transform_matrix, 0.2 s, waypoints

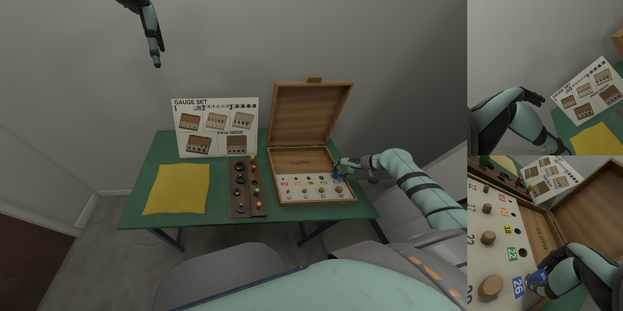R 343 -579 70, 0 0 -100, 92 38 0, 22, tips 14 20 104, 19 54 105, 3 55 105. L 487 41 544, 0 0 -100, -100 0 0, 81, tips 13 10 103, 18 -89 104, 3 -90 105. Base. Head -14 49. Camera 76 -22 658, 63 -16 -76, -25 -97 0
right matrix: -0.384 0.923 -0.001 0.343 0.923 0.384 -0.001 -0.579 -0.001 -0.002 -1.000 0.070; gripper: 0.022; thumb: 0.014 0.020 0.104; index: 0.019 0.054 0.105; middle: 0.003 0.055 0.105
left matrix: 0.000 -1.000 -0.002 0.487 -1.000 0.000 0.002 0.041 -0.002 0.002 -1.000 0.544; gripper: 0.081; thumb: 0.013 0.010 0.103; index: 0.018 -0.089 0.104; middle: 0.003 -0.090 0.105
base: 0.000 0.000 0.000
head: -0.248 0.851

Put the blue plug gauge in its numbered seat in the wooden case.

right matrix: -0.385 0.923 -0.001 0.343 0.923 0.385 -0.002 -0.576 -0.001 -0.002 -1.000 0.101; gripper: 0.034; thumb: 0.014 0.012 0.104; index: 0.019 0.064 0.105; middle: 0.003 0.063 0.105
left matrix: -0.001 -1.000 -0.001 0.487 -1.000 0.001 0.001 0.041 -0.001 0.001 -1.000 0.544
